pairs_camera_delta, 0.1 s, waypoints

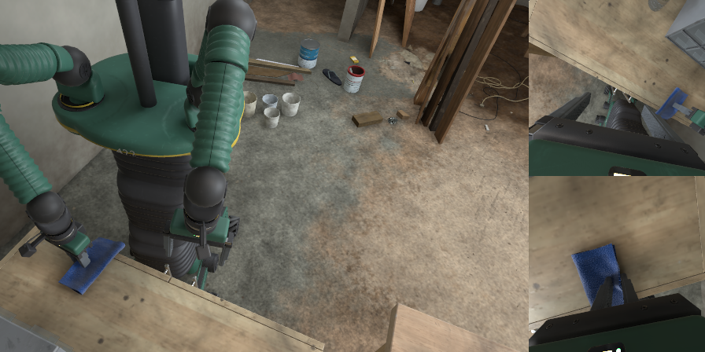R -508 232 982, -11 62 77, -90 -40 20, 19. L -155 179 808, -21 62 76, -97 -20 -10, 110. Base. Camera 1807, 7 -64 -77

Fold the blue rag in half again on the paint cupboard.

R: position x=-6 y=-2 z=+2 rotation rx=-0.1 ry=+0.3 rz=-0.2 grip=+4 | L: position x=+0 y=+0 z=+0 rotation rx=-0.1 ry=+0.2 rz=+0.3 | base forward=+0 left=+0 turn_left=+0.0
